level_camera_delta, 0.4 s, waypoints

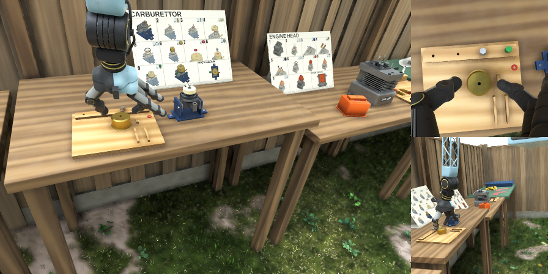R -218 436 728, -9 93 35, 97 0 23, 66, tips 0 -46 171, 30 122 159, 0 44 174, -30 124 157. Camera 503, 5 58 82, 100 -9 0

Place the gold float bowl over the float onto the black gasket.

R500528499500500500499t500500501i500504496m500500500r500500500
